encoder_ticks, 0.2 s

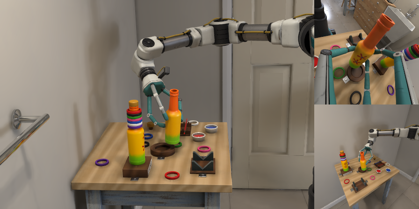R joints 94 35 -91 81 144 -76 3, 560 12 125, -44 71 -56, 84 54 4, 48, tips 0 -45 198, 19 14 197, -19 13 197. Torso joints 257. Camera 337 1420 636, 17 -94 -30, -98 -17 -5
3117,2449,1010,2974,3684,1185,2080,48,0,-45,198,19,14,197,-19,13,197,257

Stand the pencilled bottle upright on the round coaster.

2990,2610,1104,3129,3702,1437,2170,33,0,-8,191,15,-12,191,-15,-11,192,258
